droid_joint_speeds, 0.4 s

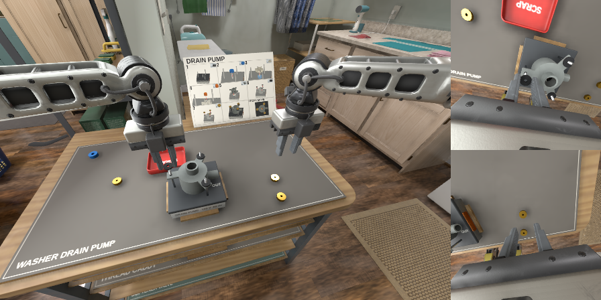R joints 103 53 -105 102 -83 84 -136, 448 -248 142, 0 0 -100, 7 -100 0, 33. L joints 99 26 -97 96 -83 86 -107, 445 75 151, 0 0 -100, 8 -100 0, 23. Torso joints 367. Base. Camera 122 -15 467, 73 -13 -67, -18 -98 0

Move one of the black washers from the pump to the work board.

[-0.02, -0.16, 0.04, 0.09, 0.01, -0.01, 0.25, 0.70, 0.00, 0.24, -0.01, 0.14, -0.03, 0.00, -0.09, 0.84, 0.000, 0.000, 0.000, 0.000]
